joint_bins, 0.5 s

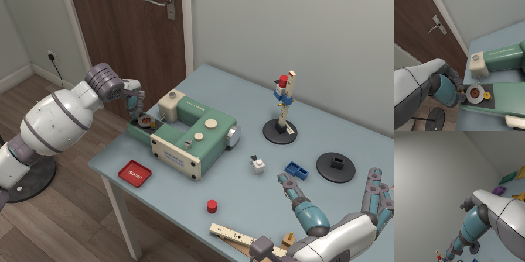R joints 100 37 -32 139 9 -103 126, 710 -155 450, 87 47 -15, 49 -86 13, 119, tips 21 -14 152, 30 130 154, 6 130 155. L joints 98 54 -41 85 43 -86 45, 893 517 114, 2 0 -100, -87 -49 -2, 4, tips 25 -45 153, 34 -72 155, 9 -68 154. Torso joints 269. Base. Camera 314 -179 931, 55 41 -72, 58 -82 -2

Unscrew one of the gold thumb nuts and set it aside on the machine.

128 128 128 128 128 128 128 255 128 128 128 128 128 128 128 128 128 133 123 127 133 143 134 102 0 126 138 132 129 124 129 128 123 130 128 128 128 128
